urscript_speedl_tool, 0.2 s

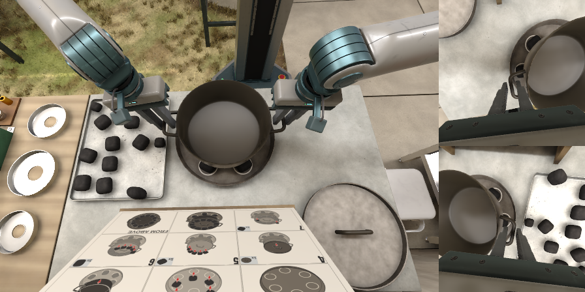R -164 512 255, 18 98 0, -98 18 -4, 24. L 156 512 263, -7 99 12, -100 -7 0, 24. Camera 1426, -3 94 34, 100 3 0

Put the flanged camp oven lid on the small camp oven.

speedl(in_tool([0.003, 0.007, -0.033, -0.03, -0.01, 0.06]), a=5) # right
rq_move(208) # right
speedl(in_tool([0.007, -0.001, -0.033, -0.01, 0.01, -0.06]), a=5) # left
rq_move(208) # left
